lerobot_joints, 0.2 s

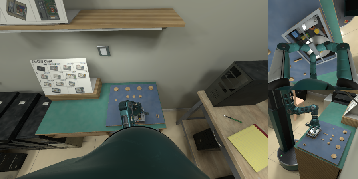R joints -19 -1 113 -37 -95 -120, 397 38 918, 1 0 -100, -64 77 0, 20, tips 0 -18 135, 16 9 136, -15 9 135. Torso joints 788. Base. Head 7 54. Camera 102 9 1673, 58 7 -81, 12 -99 0
{"j1.pos": -18.9, "j2.pos": -0.7, "j3.pos": 113.3, "j4.pos": -37.3, "j5.pos": -94.6, "j6.pos": -119.8, "grip.pos": 13, "thumb_x.pos": 0.0, "thumb_y.pos": -18.1, "thumb_z.pos": 135.4, "index_x.pos": 16.4, "index_y.pos": 9.5, "index_z.pos": 135.8, "middle_x.pos": -15.4, "middle_y.pos": 8.9, "middle_z.pos": 135.3, "t1.pos": 787.7, "forward.pos": 0.0, "left.pos": 0.0, "turn_left.pos": 0.0, "pan.pos": 7.0, "tilt.pos": 54.0}

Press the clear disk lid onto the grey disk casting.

{"j1.pos": -18.9, "j2.pos": -1.0, "j3.pos": 113.7, "j4.pos": -37.2, "j5.pos": -94.9, "j6.pos": -119.8, "grip.pos": 11, "thumb_x.pos": 0.0, "thumb_y.pos": -18.0, "thumb_z.pos": 135.2, "index_x.pos": 13.5, "index_y.pos": 7.5, "index_z.pos": 134.0, "middle_x.pos": -14.2, "middle_y.pos": 8.8, "middle_z.pos": 134.4, "t1.pos": 787.7, "forward.pos": -0.1, "left.pos": 0.0, "turn_left.pos": 0.0, "pan.pos": 7.0, "tilt.pos": 54.0}
